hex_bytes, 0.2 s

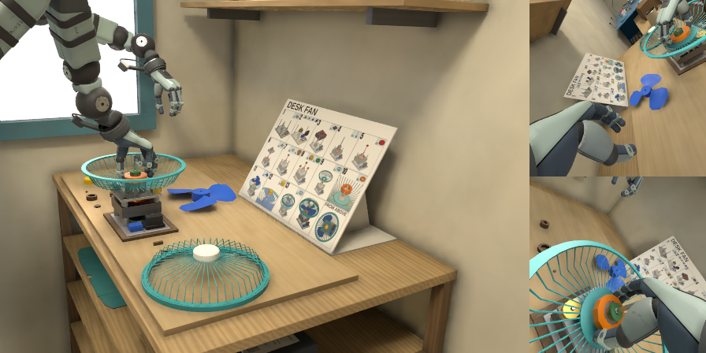R -280 345 1088, 0 100 0, 70 0 72, 54, tips 13 5 105, 20 72 105, 5 72 105, -8 33 52. L -269 257 1422, 0 100 0, -87 0 49, 29, tips 12 -18 105, 20 -60 105, 5 -60 106, -8 -34 56. Base. Camera 469, 1 30 96, 100 -4 0

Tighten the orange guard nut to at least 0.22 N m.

8057F78048077FA38550E7F18098008008008008008008008008008188028057FE800800800A4C800800800800800800800800800800800800800800800
